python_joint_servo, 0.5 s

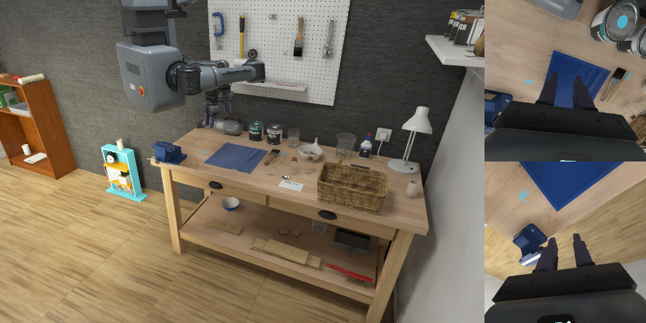R joints 89 11 -102 114 -74 2 13, 308 13 1152, -14 6 -99, -3 -100 -6, 32. L joints 77 27 -82 80 -84 -18 -7, 569 150 1144, 14 -2 -99, 54 -84 9, 32. Torso joints 661. Base. Camera -623 -1288 1812, 59 64 -50, 74 -67 0
right.servo_j([1.556, 0.196, -1.779, 1.984, -1.294, 0.026, 0.229])
right.gripper.move(0.032)
left.servo_j([1.336, 0.475, -1.427, 1.388, -1.460, -0.307, -0.126])
left.gripper.move(0.032)
torso.move(0.661)
base.move(0.000, 0.000, 0.000)

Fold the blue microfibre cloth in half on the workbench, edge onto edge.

right.servo_j([1.758, -0.065, -1.896, 1.916, -1.190, 0.064, -0.009])
left.servo_j([1.523, 0.477, -1.655, 1.367, -1.455, -0.015, -0.276])
torso.move(0.655)
